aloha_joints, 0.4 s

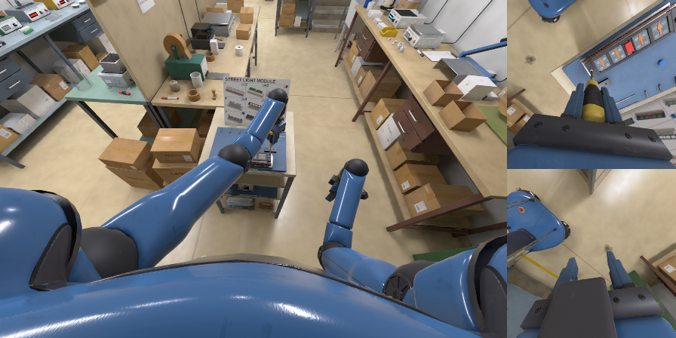R joints 17 9 101 0 -111 -73, 466 -337 99, 0 0 -100, 83 -56 0, 56. L joints -23 58 40 0 -98 -19, 678 -31 220, 0 0 -100, 67 74 1, 30. Torso joints 833. Base. Camera 98 7 845, 53 5 -84, 9 -100 0
[-0.393, 1.013, 0.696, -0.006, -1.707, -0.340, 0.32, 0.303, 0.160, 1.769, -0.002, -1.930, -1.280, 0.60, 0.833, 0.000, 0.000, 0.000]

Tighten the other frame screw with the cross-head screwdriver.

[-0.393, 0.994, 0.723, -0.004, -1.706, -1.295, 0.01, 0.303, 0.163, 1.765, -0.002, -1.929, -1.279, 0.60, 0.833, 0.000, 0.000, 0.000]
